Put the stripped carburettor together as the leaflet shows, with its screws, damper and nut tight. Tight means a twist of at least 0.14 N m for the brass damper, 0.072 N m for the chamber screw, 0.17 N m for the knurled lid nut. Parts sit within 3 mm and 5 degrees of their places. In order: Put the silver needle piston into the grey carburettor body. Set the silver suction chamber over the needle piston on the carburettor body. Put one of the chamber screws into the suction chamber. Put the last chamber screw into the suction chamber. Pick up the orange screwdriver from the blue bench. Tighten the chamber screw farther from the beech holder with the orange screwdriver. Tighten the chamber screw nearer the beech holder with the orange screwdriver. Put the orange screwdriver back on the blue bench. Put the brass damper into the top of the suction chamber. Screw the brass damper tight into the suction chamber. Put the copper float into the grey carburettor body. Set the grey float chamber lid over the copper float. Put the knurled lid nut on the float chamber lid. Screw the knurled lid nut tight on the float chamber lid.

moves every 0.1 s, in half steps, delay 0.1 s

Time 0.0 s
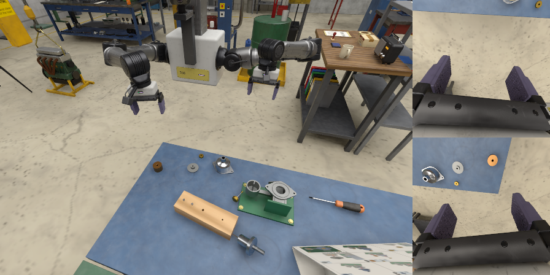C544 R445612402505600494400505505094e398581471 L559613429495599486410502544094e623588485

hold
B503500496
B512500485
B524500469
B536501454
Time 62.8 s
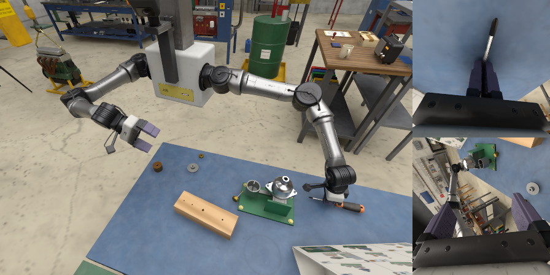C544 R451625374584550478451586513094e352620436 L628698349515599495533500595005e603611420

L503464501
L503454501
L500452500
L500458500
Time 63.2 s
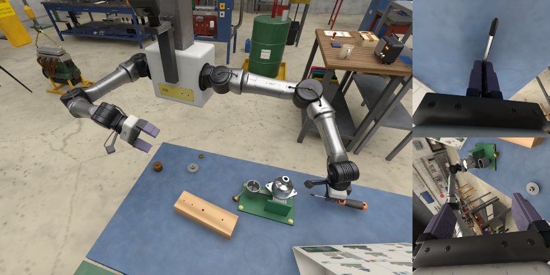C544 R451625374584550478451586513094e352620436 L627691349515599495533500594005e604608423

L500476500
hold
hold
hold
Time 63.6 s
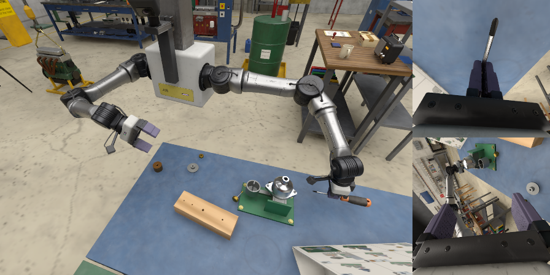C544 R451625374584550478451586513094e352620436 L627685349515599495533500595005e605607425

hold
R512508498500500500460 L491474500498486504500
R522514494500500500460 L478444501498470508500
R519510494500500500460 L470418503498454513500e511488531
R508504498 L461406504499446514500
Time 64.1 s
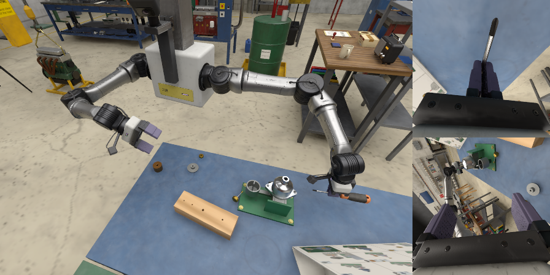C544 R453627373584550478451586513094e354621435 L625680350512599496522501597005e605605427

R500500500500500500460 L456400504500442516500
L455402505502440515500
L447404505503436517500
R500500500 L434412505504432516500
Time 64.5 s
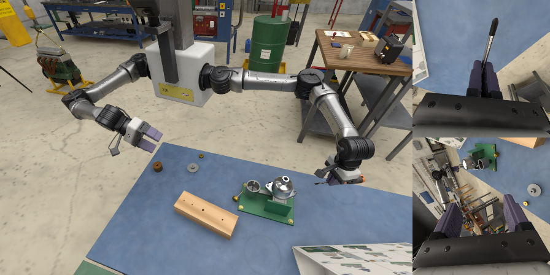C544 R454627373584550478451586513066e355621435 L616659351503600498481502598005e607602432

L417430508507430517500
L403450512509432516500
L394470512511434515500
L390484512512436514500e499506494
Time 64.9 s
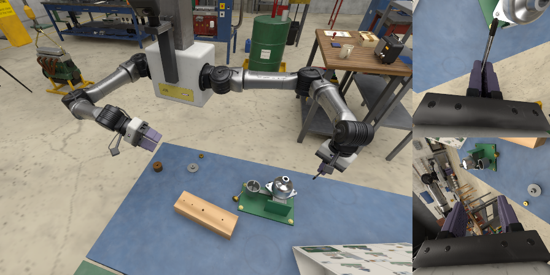C544 R454627373584550478451586513053e354621435 L600644352491600501436494577005e607600434

L387494512515440514500e498512488
L387498512517442513500
L387500512516442512500
L387500512518442511500
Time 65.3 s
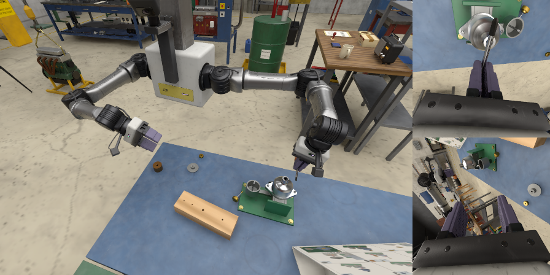C544 R454627373584550478451586513053e355621435 L577642355481598504410481540005e607602432

L385500513520442511500
L385500513520442511500
L385500513522442510500
L385500513524444509500
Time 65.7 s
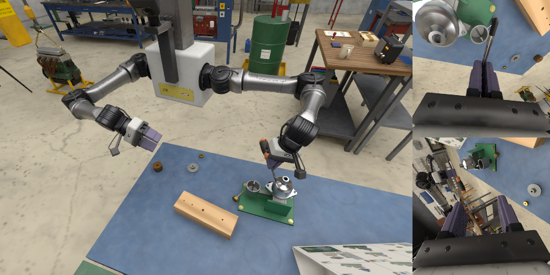C544 R454627373584550478451586513053e355621435 L553642357471595507404471496005e605603426

L385500513526444508500
L387500512526446508500
L387500512528446509500
L388500513530446508500
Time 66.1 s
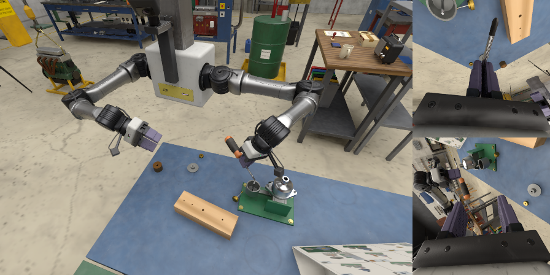C544 R454627373584550478451586513053e355621435 L529642360462592510417470453005e601607416

L388504513530446508500
L390508512532448507500
L390516512533448506500e456528442
L394520512533450506500e453526446
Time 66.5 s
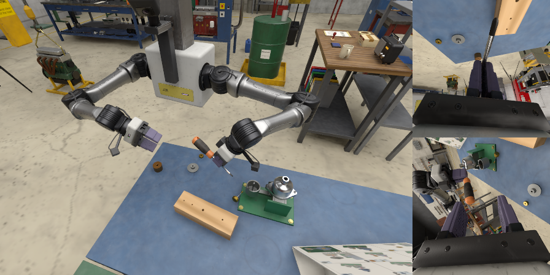C544 R454627373584550478451586513053e355621435 L506642363452587513444481420005e593614404

L411520509528458505500e462522457
L435520507523468503500
L465512504513482502500
L489504501
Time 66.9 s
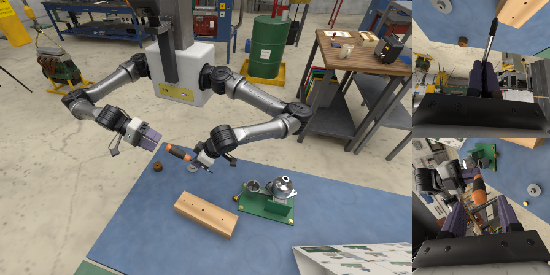C544 R454627373584550478451586513053e354621435 L486647365445582515472498404005e584619394

hold
hold
R513512495499502498500 L500498500501500502500
R527522491
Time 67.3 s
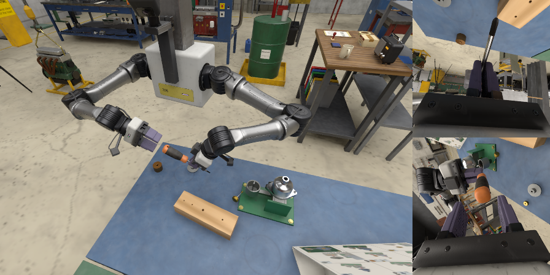C544 R454627373584550478451586513053e354621435 L485647365445582515474500403005e584619394

R538528490
R544526489
R544526489 L500500500
R541524488
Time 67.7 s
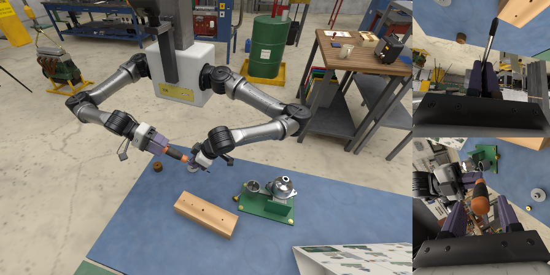C544 R462632371584550478452587513053e360624432 L485647365444582515474500403005e584619394

R534520490
R524514493
R512508498
hold
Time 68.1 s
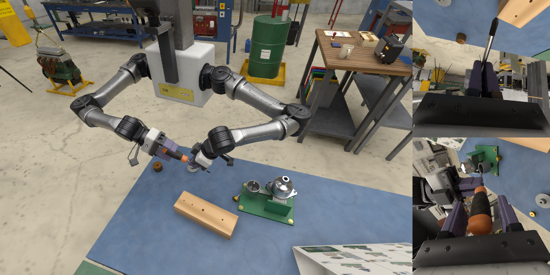C544 R469637369584550478452587513053e365625428 L485647365444582515474500403005e584619394

hold
R500500500501500497460
R502500499501500497460
R500500500500500500460
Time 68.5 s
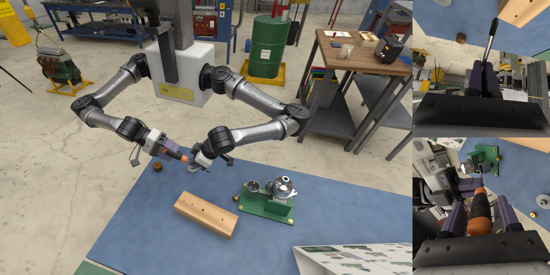C544 R469637369584549478453587513053e366626428 L485647365444582515474500403005e584619394

R500500500500500500460
R500500500500500500463
hold
hold
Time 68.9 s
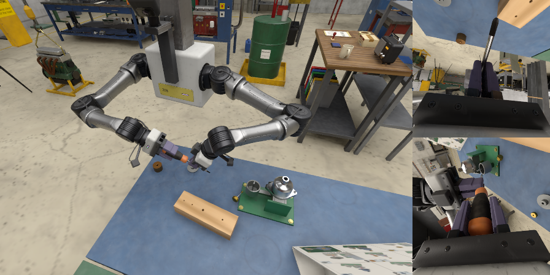C544 R469637369584549477453587513029e366626428 L485647365444582515474500403005e584619394

hold
hold
hold
L500500500500500500521
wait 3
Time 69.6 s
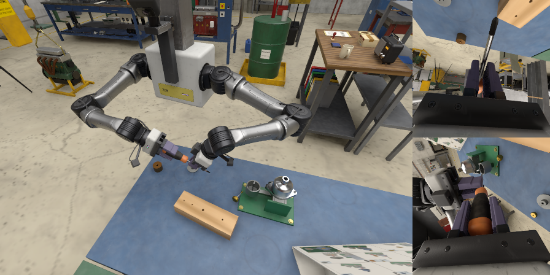C544 R470637369584549478453587513029e366626428 L485647365444582515474500403015e584619394

hold
hold
L508488498
L521470493
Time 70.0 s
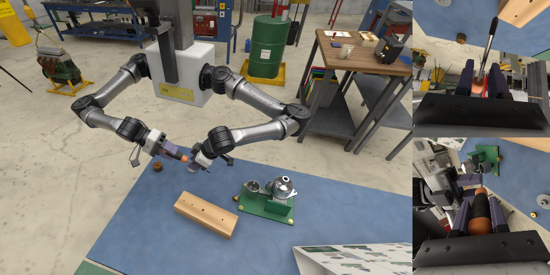C544 R470637369584549478453587513029e366626428 L485647365444582515474500403026e584619394

L531456489
L532452491
L525464495
L512482498
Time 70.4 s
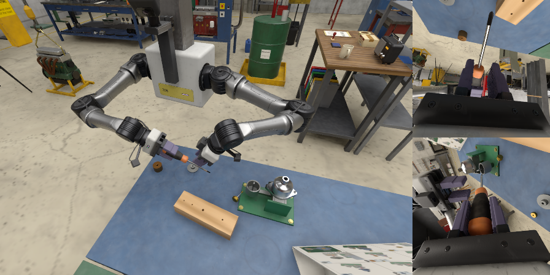C544 R470637369584549478453587513029e366626428 L491638363444582515474500403026e586616396

hold
hold
hold
B500500502
B500500506
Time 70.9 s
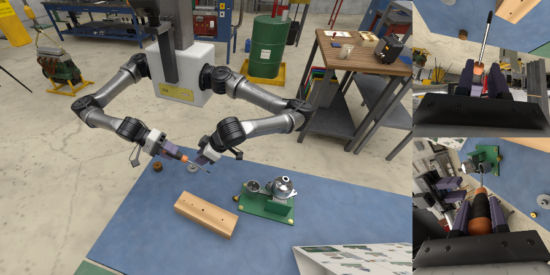C544 R470637369584549478453587513029e366626428 L492637363444582515474500403026e587616397

B500500513
B500500520
B500500527
B500500533
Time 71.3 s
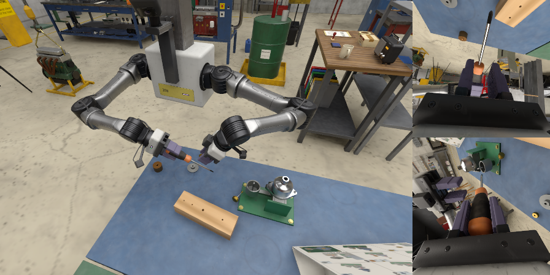C544 R474637369585549480452587511029e368626425 L497637364444582513478500403026e590616401

B500500540
B500500546
B500500552
B500500558
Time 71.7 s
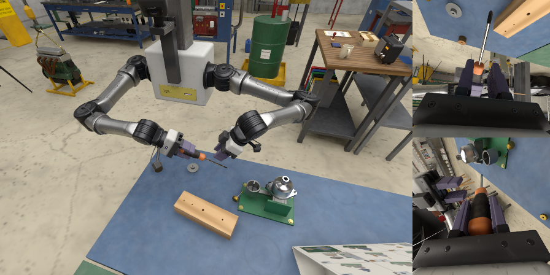C544 R488637370587549490451587506029e377626414 L511637368443582507489500401026e600616415

B500500563
B500500567
B500500571
B500500575
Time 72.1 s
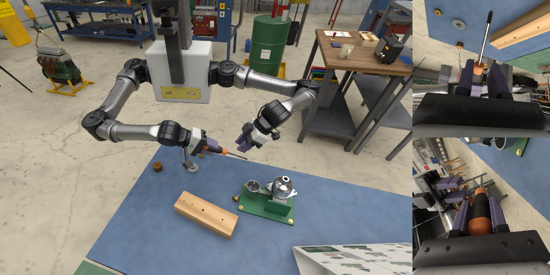C544 R510637376587549506451587497029e393626398 L534637378442582496507500400026e612616441

B500500578
B500500581
B500500583
B500500585
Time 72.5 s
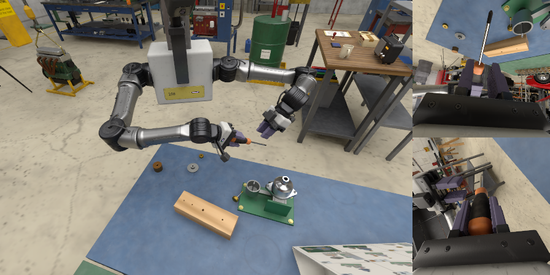C544 R536637389583549526453587486029e417626383 L558637396445582483530500405026e620616475

B500500586
B500500586
B500500586
B500500585
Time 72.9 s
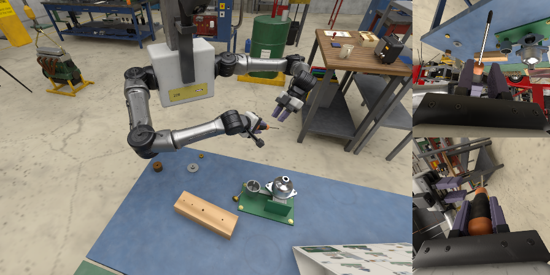C544 R560637409574549546458587474029e446626374 L580637422451582469553500415026e620616514

B500500584
B500500582
B500500580
B500500577
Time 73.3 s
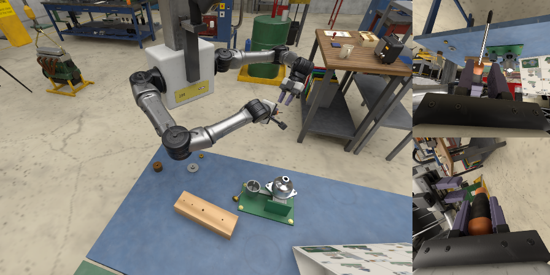C544 R579637435560549563466587465029e477626372 L594637452460582458572500431026e610616551

B500500573
B500500569
B500500565
B500500561
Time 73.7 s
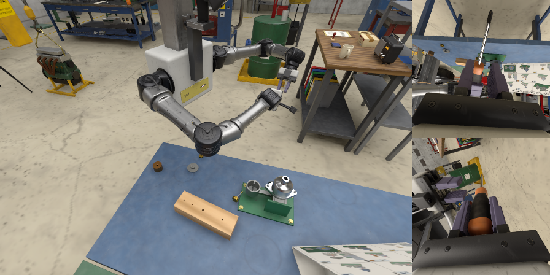C544 R589637460545549575475587458029e503626377 L600637480470582450586500449026e594616581

B500500555
B500500549
B500500543
B500500537
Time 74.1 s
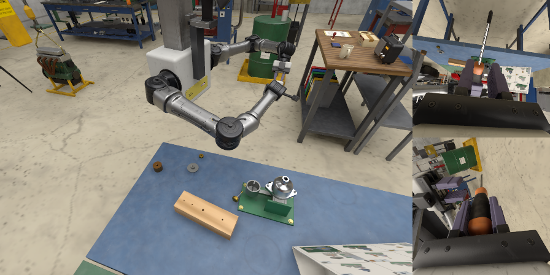C544 R593637481532549581482587455029e522626384 L601637502479582446593500464026e578616600

B500500531
B500500524
B500500517
B500500510
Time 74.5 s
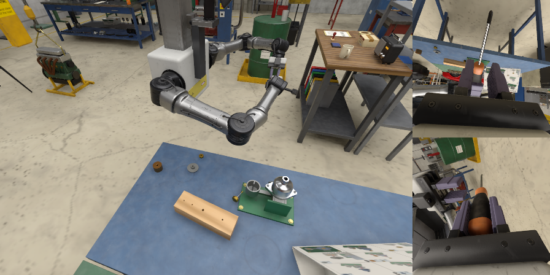C544 R593637492524549584486587453029e532626390 L599637515484582444596500473026e567616610

hold
hold
R498498471492492491500
R496494440482484480500
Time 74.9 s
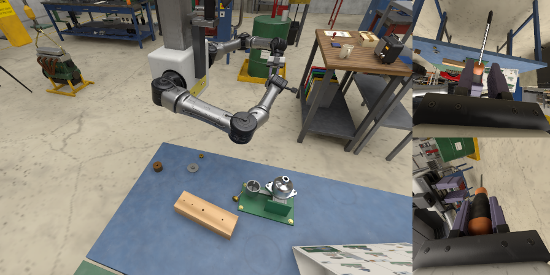C544 R593637495522549584487587453029e534626391 L599637517485582444597500474026e565616612

R495490411474478471500
R492490397469472465500
R492488389466468464500
R492490389467466466500
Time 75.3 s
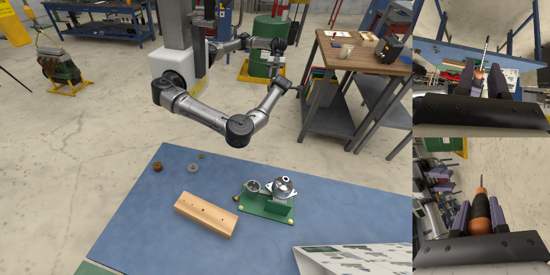C544 R592635478521559578512578438029e529622381 L599637517485582444597500474026e565616612

R492488389468464468500
R491488388466462469500
R493490387467460470500
R493490387468460472500
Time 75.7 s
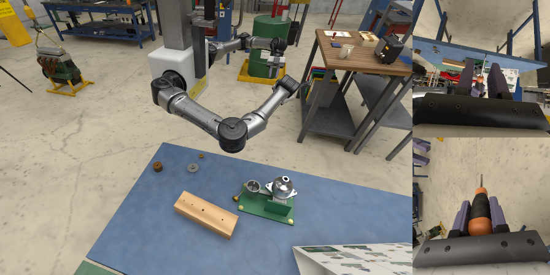C544 R590633454518572567546554430029e521618371 L599637517485582444597500474026e565616612

R491488388469458474500
R491488388470456476500
R493488387469454478500
R493488387469454478500
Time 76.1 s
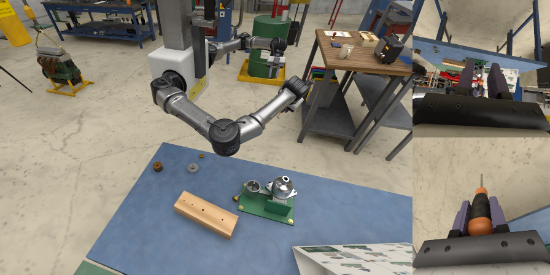C544 R589631430514583555575527440029e514613364 L599637517485582444597500474026e565616612

R493488387470452480500
R492488385470452485500
R492486385471452486500
R491488388472450488500
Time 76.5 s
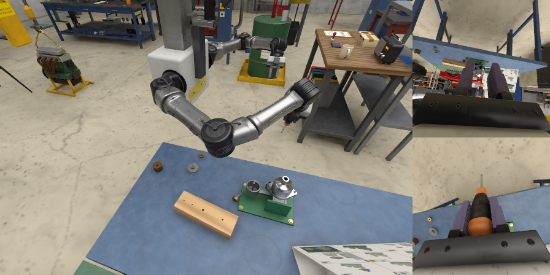C544 R587628406510591540594504467029e509609360 L599637517485582444597500474026e565616612

R491488388472448488500
R493488387472448491500
R492486385474448494500
R493486387475448496500
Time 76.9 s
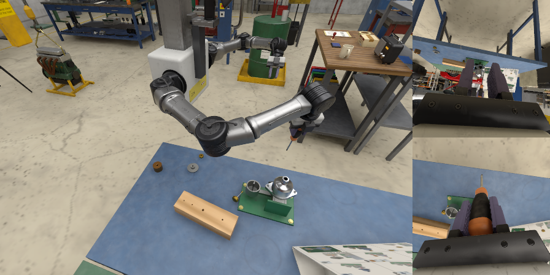C544 R585626382506597524600492504029e505605358 L599637517485582444597500474026e565616612

R493486387476448498500
R492488389475448500500
R493498403478454501500
R495510422482462501500
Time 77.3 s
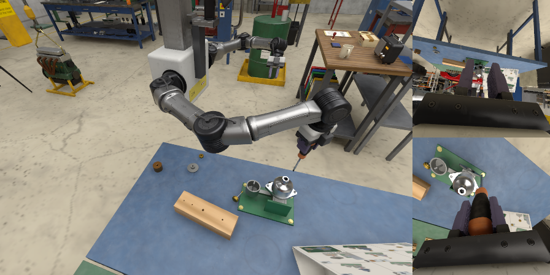C544 R584623358502600509590495543029e505600358 L599637517485582444597500474026e565616612

R498526453489478501500
R500536479494490501500
R501530495
R500512500500500500500
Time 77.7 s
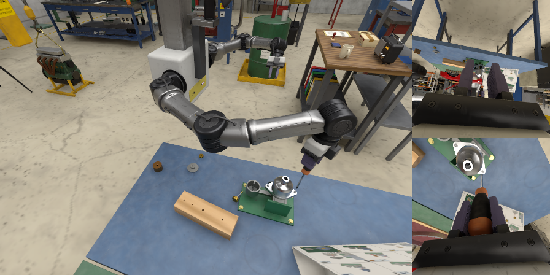C544 R583627347500600500581500559029e504601358 L599637517485582444597500474026e565616612

hold
hold
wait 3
R503500501
hold
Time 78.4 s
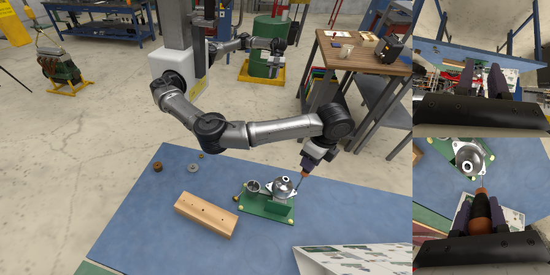C544 R583629347500600500581500559029e504602358 L599637517485582444597500474026e565616612

hold
hold
R500508500
R501516502
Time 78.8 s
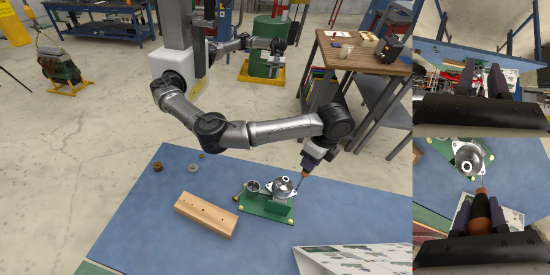C544 R583629347500600500581500559029e504602358 L599637517485582444597500474026e565616612

R501516502
R501512502
R502512499
R500510500500508500500
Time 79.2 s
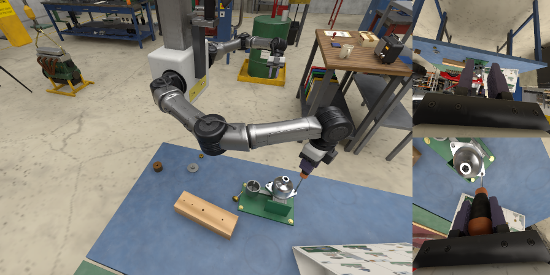C544 R584632347500600500581500559029e504603357 L599637517485582444597500474026e565616612

R500508500498546501500
R500508500498586501500e497496499
R500508500498608501500
R500508500498612501500
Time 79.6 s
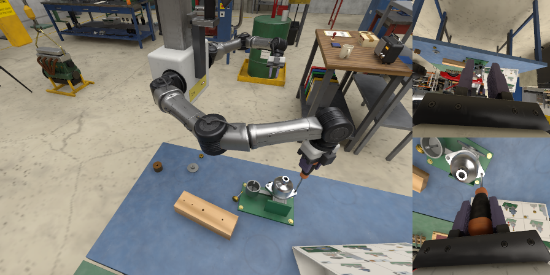C544 R584633347500600501598500521029e504603357 L599637517485582444597500474026e565615612

R500508500498614501500
R500508500498614501500
R500510500498612501500
R500510500498612501500
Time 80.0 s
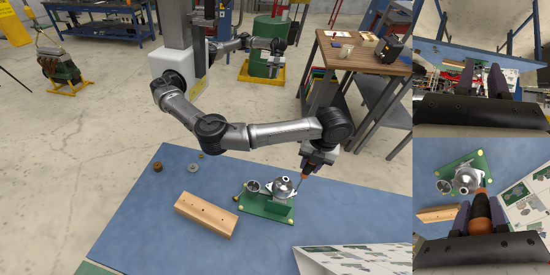C544 R584633348500600501582500442029e504603358 L599637517485582444597500474026e565615612

R500510500498614501500
R500510500498614501500
R499508498499612503500
R499508498499612503500
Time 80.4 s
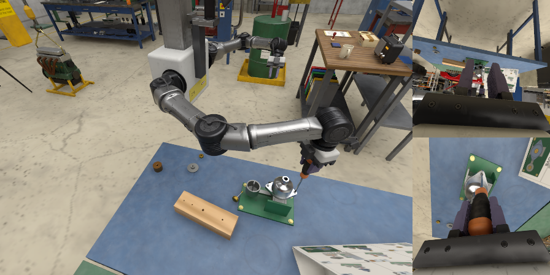C544 R585633348501600500513500401029e505603358 L599637517485582444597500474026e565615612

R497508499499614503500
R497508499498612501500
R497508499499612503500
R499508498499612503500
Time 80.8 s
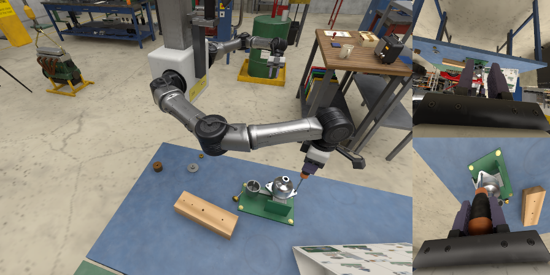C544 R585633347501600500436500423029e505604358 L599637517485582444597500474026e565615612

R497508499499614503500
R497508499500614500500
R497508499500612500500
R498508501501612502500
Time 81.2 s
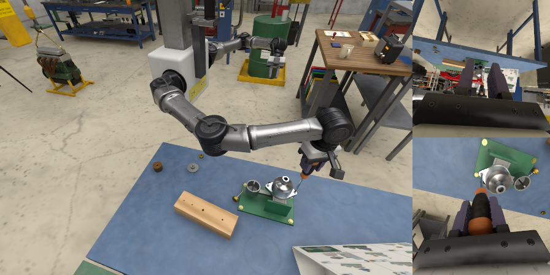C544 R584633347501600500400501495029e505604358 L599637517485582444597500474026e565615612

R498508501499612503500
R498508501500612500500
R498508501500612500500
R498508501500606500500
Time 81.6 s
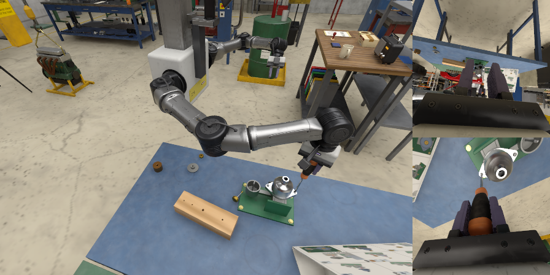C544 R584633347500600500428500569029e505605358 L599637517485582444597500474026e565615612

R498508501500568500500
R498508501500526500500
R500508500
hold
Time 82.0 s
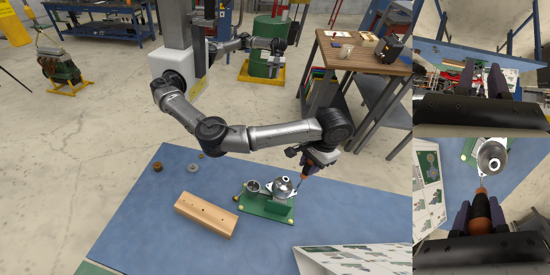C544 R584633347500600500461500592029e505606358 L599637517485582444597500474026e565615612

R500506500
R498498501
R498492501500492500500
R500490500500450500500
R503492501500406500500
